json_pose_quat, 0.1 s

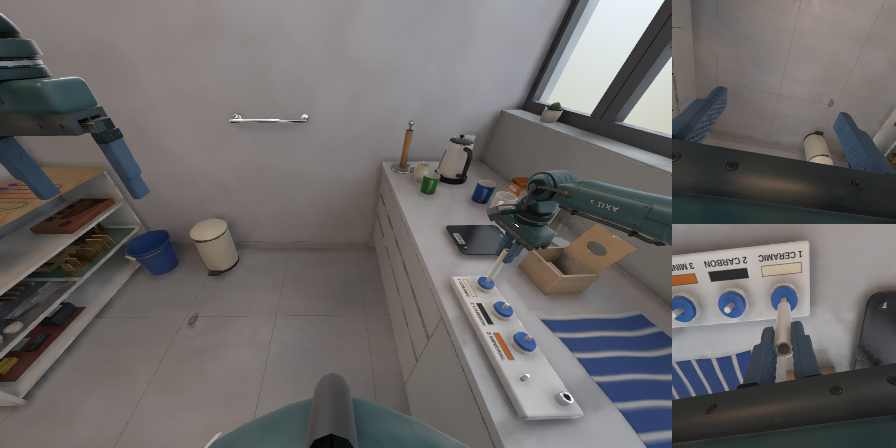R 529 -458 169, 0 0 -100, 99 14 0, 16. L 379 316 461, 0 0 -100, 0 100 0, 110. Base. Camera 116 -1 606, 79 -1 -62, -1 -100 0
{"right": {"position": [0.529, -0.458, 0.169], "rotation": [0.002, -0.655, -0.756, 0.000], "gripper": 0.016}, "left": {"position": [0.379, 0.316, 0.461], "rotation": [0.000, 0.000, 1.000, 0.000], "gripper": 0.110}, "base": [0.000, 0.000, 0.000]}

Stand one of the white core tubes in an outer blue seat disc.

{"right": {"position": [0.529, -0.458, 0.163], "rotation": [0.004, -0.655, -0.755, -0.003], "gripper": 0.008}}
